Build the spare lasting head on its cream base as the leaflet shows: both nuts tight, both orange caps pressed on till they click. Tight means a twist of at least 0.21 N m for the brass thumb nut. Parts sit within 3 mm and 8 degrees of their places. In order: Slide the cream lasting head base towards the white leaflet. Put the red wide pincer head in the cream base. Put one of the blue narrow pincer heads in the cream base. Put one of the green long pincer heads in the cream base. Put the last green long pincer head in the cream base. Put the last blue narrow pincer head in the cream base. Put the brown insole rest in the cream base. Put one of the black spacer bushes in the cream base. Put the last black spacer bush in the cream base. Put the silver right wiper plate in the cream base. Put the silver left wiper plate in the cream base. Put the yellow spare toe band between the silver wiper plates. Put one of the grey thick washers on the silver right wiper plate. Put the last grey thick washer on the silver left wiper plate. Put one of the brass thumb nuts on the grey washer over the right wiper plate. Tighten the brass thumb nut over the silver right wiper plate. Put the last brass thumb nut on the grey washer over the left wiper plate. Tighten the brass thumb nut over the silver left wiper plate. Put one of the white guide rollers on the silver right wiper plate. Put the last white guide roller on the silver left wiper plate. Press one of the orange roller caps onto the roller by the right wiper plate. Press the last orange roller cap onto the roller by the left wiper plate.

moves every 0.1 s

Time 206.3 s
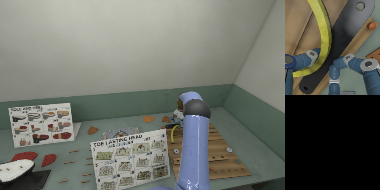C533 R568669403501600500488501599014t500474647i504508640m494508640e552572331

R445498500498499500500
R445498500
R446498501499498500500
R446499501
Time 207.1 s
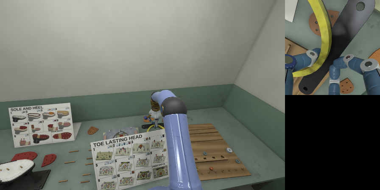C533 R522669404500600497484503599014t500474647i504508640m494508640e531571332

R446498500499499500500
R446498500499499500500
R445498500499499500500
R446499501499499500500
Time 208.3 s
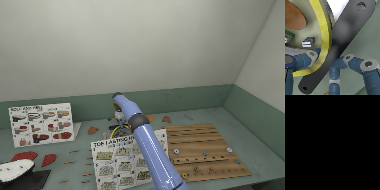C533 R461673404502600495481505598014t500474647i504508640m494508640e498596336

R493508500
hold
hold
R501498499
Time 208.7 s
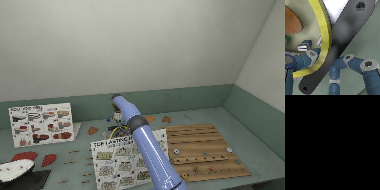C533 R460675405501600495480505598014t500474647i504508640m494508640e497599336

hold
R499499500500499500500
R497499501501498500500
R495499502502498500500
R495498502502499501500
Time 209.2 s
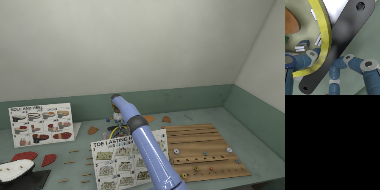C533 R459675405501600497479503598014t500474647i504508640m494508640e496599336

R497500501
R499502500500499500500
R500504499
R500504499
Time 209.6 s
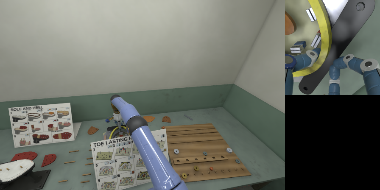C533 R458676406501600499478501597014t500474647i504508640m494508640e496600336

R501503499
R501503499
R500505499
R500504499
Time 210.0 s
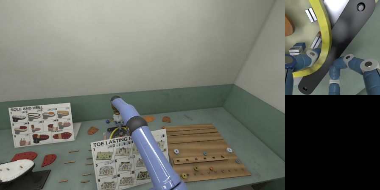C533 R458678405501600499477502597014t500474647i504508640m494508640e496601336

R500504498
R500505498
R500505498
R500504499i478480478m523481477
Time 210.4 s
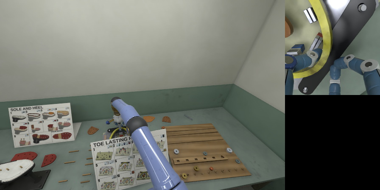C533 R458681405501600498477502597014t500475647i504509640m494509641e496601336

R500505499
R500505500
R500505500
R500504501t500535479
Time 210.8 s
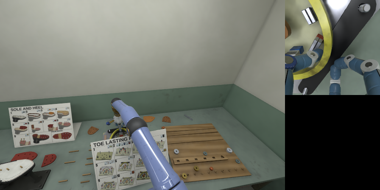C533 R458683405501600498477502597015t500476647i504510640m494510641e495603337

R500503501
hold
hold
R500498500499500500500
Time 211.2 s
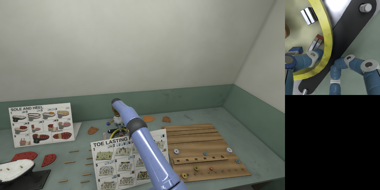C533 R458684405501600498477503597015t500476646i504510640m494510641e495604337

hold
hold
hold
hold
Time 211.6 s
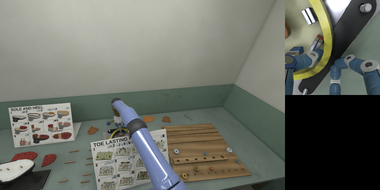C533 R458684405501600496478504597015t500476646i504510640m494510641e495606337

R500498500499500500500t500534480i478478476
hold
hold
hold
hold
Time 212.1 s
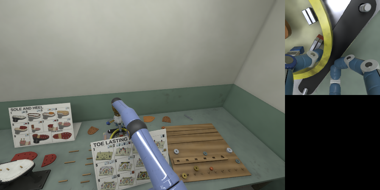C533 R458684405501600495478505597015t500476646i504510640m494510641e495607337

R500500500501500500500t500525488i482485484m518486485
Rt500508497i495495496m506495496
Rt500499500i501500500m499500500
Rt500499500i501500500m499500500
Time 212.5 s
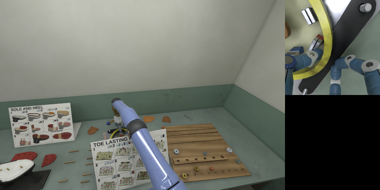C533 R458684405501600496478504597018t500474647i505511641m493511642e495607337

Rt500499500i501500500m499500500
Rt500499499i501500499m499500499
Rt500495499i509503501m492503501
Rt500490499i516506503m485505503
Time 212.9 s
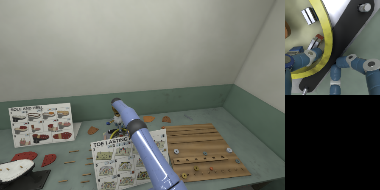C533 R458684405501600496478504597021t500472647i507512641m491512642e495606337

Ri518505505m484505504
Ri514503504m487503503
Rt500494501i509501502m492501502
Rt500494502i507501502
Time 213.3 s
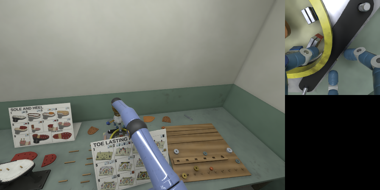C533 R458683406501600496478504597046t500467645i524516645m474516646e495606337

R500500499501500500500t500493502i506501502
R500496499503500500500i506501502
R500490499t500493502i502501500m499501500
R500483499i499500499
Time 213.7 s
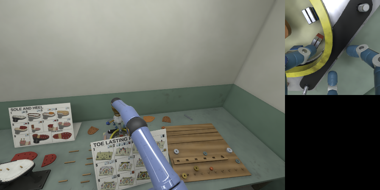C533 R458682405501600499478502597055t500461647i531517647m472516646e495602336

R500479501t500504500
R500481500t500507499i499500500
R500484500
hold
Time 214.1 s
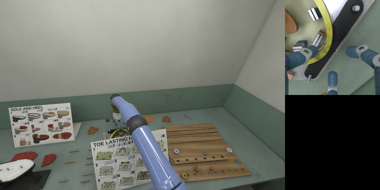C533 R458674406501600499478501597051t500466647i529517647m472517646e496598336

R500497500
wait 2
Rm499500500
Rt500492503i507504503m493504503
Rt500476504i521512504m479512504
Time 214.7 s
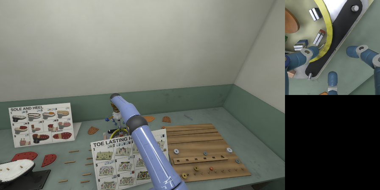C533 R458673406501600499478501597054t500465647i530517647m470518647e496598336

Rt500461502i534520502m466519502
Rt500463498i535520497m465520498
Rm476514496
Rt500486496
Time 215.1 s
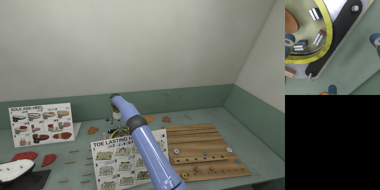C533 R458673406501600499478501597132t500426649i564537649m436537649e496598336

Rt500493498
hold
Rt500501500
R502499500
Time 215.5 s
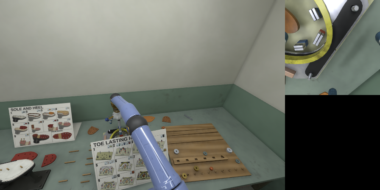C533 R458673406501600499478501597142t500416646i571541647m430541647e496598336

R510495498500501500500t500501500
R521491496500502500500t500504500i497498500m502498500
R536490494500503500500t500509500i492496500m507496500
R549493493500504500500t500512500i490494500m510494500
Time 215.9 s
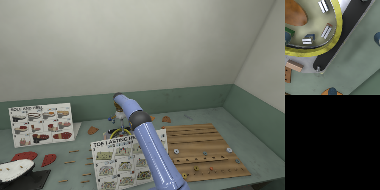C533 R464671405501600499479501598142t500421647i569540647m431540647e501588334

R555495491500505500500t500510500i490495500m509495500
R556497491500505500500t500508500i491495500m509495500
R556498491500505500500t500506500i491495500m509495500
R556499491499505500500t500505500i491494500m509495500
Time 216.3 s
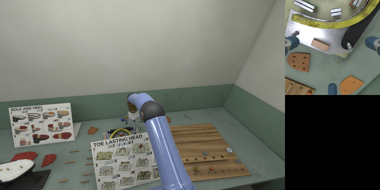C533 R489670401500600500487500599113t500435647i555532647m444532647e513573331

R555499491499504500500t500505500i491494500m509495500
R556499491499504500500t500506500i491494500m509495500
R556499491500505499500t500508500i490495500m509495500
R556500491500505499500t500508500i490495499m509495500
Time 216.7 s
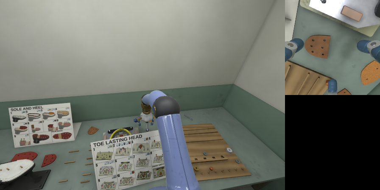C533 R512669397500600500493500600092t500442647i544525647m455526647e524566328

R556500491500505500500t500508500i490494494m510494496
R556500491499505500500t500508500i490494490m510494492
R555500490499505500500t500508499i489494487m510494488
R554499490500504499500t500510496i490494491m510494489
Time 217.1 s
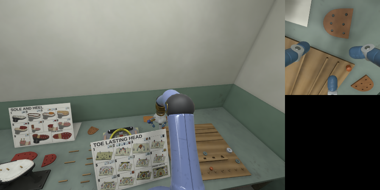C533 R535670393500600499500501600065t500452647i531518638m468519640e534562325

R556499489500504499500t500512491i495497495m509495493
R556500488500505500500t500512489i497498499m504498497
R554500487500505500500t500512490i497498500m502499499
R555500485500505500500t500509494m502499500
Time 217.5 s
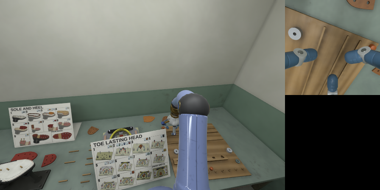C533 R556670389500600500506500600046t500466637i525515633m475515633e544560323

R554500484500505500500t500505500i496498498m505497498
R554500484500505500500t500505501i486492492m515491492
R553499483500504499500t500496501i500501500m501500500
R553499482500504499500t500499498i503502502m497502502
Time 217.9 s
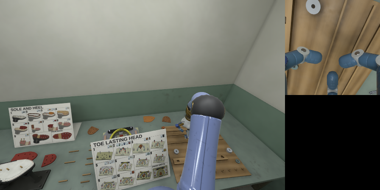C533 R581669381500600500513500599026t500473635i516509629m484509629e554560320

R553500481500505500500t500501498m493504504
R553501480500505500500
R553500479500505500500
R552499479500505499500
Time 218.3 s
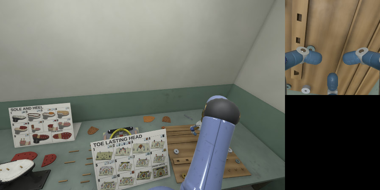C533 R600670374500600500519500598036t500473633i522513633m478513633e564562317

R552500478500505499500
R552500478500504500500
R552500479500504500500
R552500479500505499500
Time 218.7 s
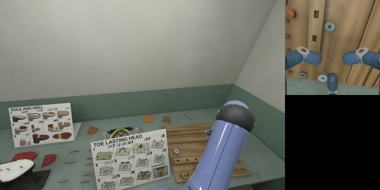C533 R625669364499600500526501597036t500474633i523513633m478513633e575566314

R552501479500505499500
R550503480501504500500
R548507481501504500500
R544511482500504499500
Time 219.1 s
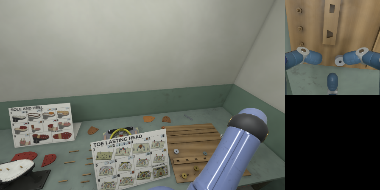C533 R645671356499600500532500595036t500474633i523513633m478513633e586574312

R540517483500504499500
R535523486500503499500
R526528489500502499500
R518531493501502499500
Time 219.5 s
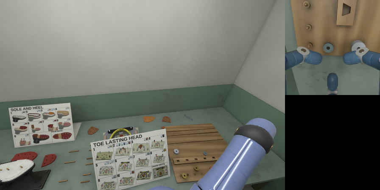C533 R660680349499600499537501593036t500474633i523513633m478513633e596586311

R510529496
R505522498
R502512500500500499500
hold
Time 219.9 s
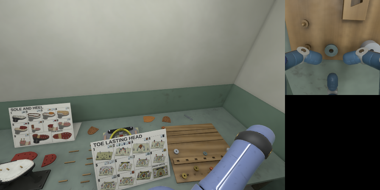C533 R663689348500600500538500593036t500474633i523513633m478513633e599593311

hold
R499500500
R497508498
R496516497
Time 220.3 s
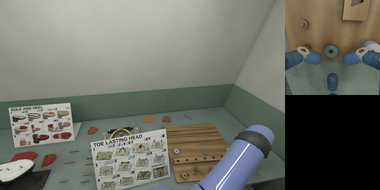C533 R663691348500600500538500593036t500474633i523513633m478513633e599593311

R497520498
R499519499
R500512500
hold
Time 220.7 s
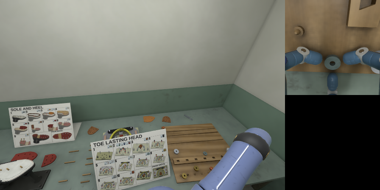C533 R662698348500600500538500593036t500474633i523513633m478513633e600596311

hold
Rt500504500i498498500m502498500
Rt500509500i493496500m507496500
Rt500506500i494496500m506497500
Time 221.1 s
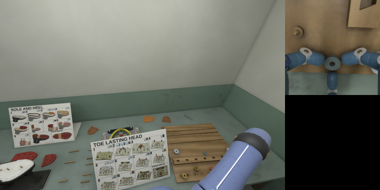C533 R662698348500600500538500593031t500478633i521512633m479512633e600596312

Rt500502499i497498498m503498498
Rt500499500i498499500m502499500
Rt500502500i496498500m504498500
Rm503498501
Rt500504500i496498500m504498500
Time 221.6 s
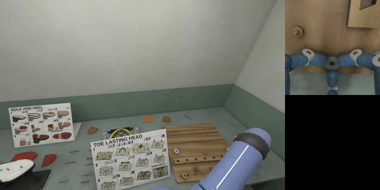C533 R662698348500600500538500593020t500481633i515509633m485509633e600596312

Rt500500499i498499499m501499499
Rt500502498i496498497m504498497
Rt500503498i495497496
Rm505498497
Ri494497496m505497497
Rt500504498i494496496m506497497
Ri493496495m507496496
Rt500505497
hold
R500499500
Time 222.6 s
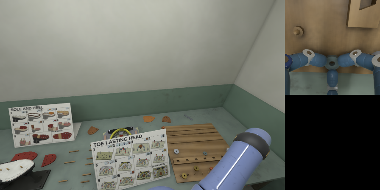C533 R662698348500600500538500593019t500482632i515509633m485509632e600596312

R500491500
R499480500
R494466502
R488457506500499500500
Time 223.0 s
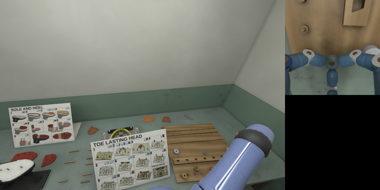C533 R660688348501600500538500593019t500482632i515509633m485508633e598591311

R478456511500497501500
R468461515500496501500
R460470519500495500500
R454479522499494500500
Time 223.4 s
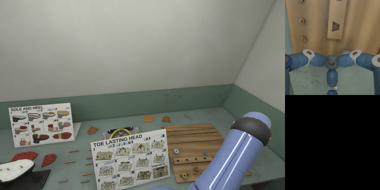C533 R647673355501600501532499595019t500482632i515509633m485508633e589576311

R451489523499494501500
R450494524499494501500
R450497523500494501500
R451499523500493501500
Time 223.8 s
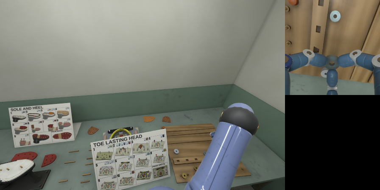C533 R626671365500600500523499597019t500482632i515509633m485508633e577568314

R450500523500493501500
R450500524500494500500
R450500523500494500500
R450499523500494500500i493495495m508497495
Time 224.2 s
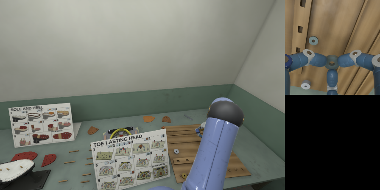C533 R608671373501600501515499599019t500482632i515509633m485508633e567564318

R450499522499494501500
R450500521499494501500
R448500521500493501500
R448499520500493500500
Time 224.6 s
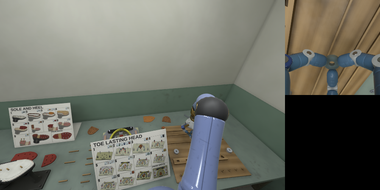C533 R584671383500600500505500600019t500482632i515509633m485508633e558563321

R449499518500494500500
R449500517500494501500
R448500516500494501500
R447500515500494500500
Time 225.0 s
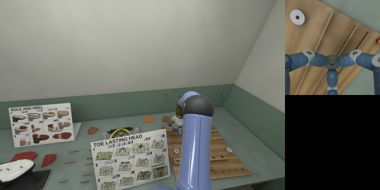C533 R562671390500600500496500600019t500482632i515509633m485508633e548563325

R447500514501493500500
R446500513501493500500
R446499511500494500500
R446500511500494501500
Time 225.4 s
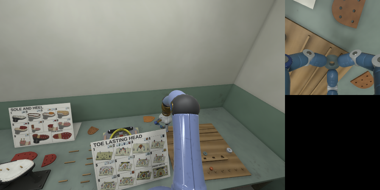C533 R540671396500600500487500599019t500482632i515509633m485509633e538564327

R445500511500494501500
R446500510500494500500
R446499510500493500500
R447500510501493500500
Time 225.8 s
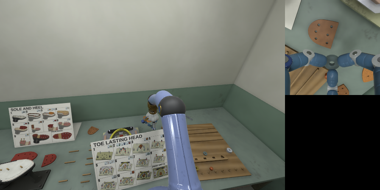C533 R520671400500600500479500598019t500482632i515508633m485509633e528568330

R447500510501494501500
R447501509500494501500
R450502509500494500500
R452503510500494500500
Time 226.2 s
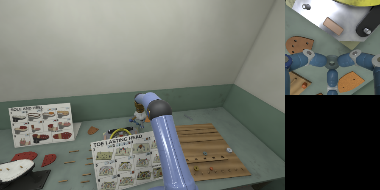C533 R498672404500600500470500595019t500482632i515508633m485509633e518574333

R456505509501495500500
R459508508501496501500
R469511505501497501500
R481512503500498500500
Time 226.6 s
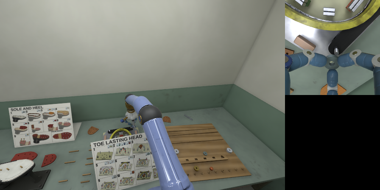C533 R481675407500600500464500593019t500482632i515508633m485509633e510583336

R491508502
R497503501
R500500500501499501500
hold
